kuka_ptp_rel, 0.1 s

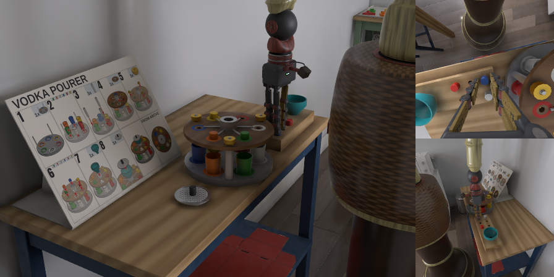R joints 23 38 25 121 0 -4 -3, 367 -142 888, -2 1 -100, 34 94 0, 29. Torso joints 412. Camera 37 1176 1448, 35 -84 -41, -93 -38 -1

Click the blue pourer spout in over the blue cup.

GRIP(13.3)
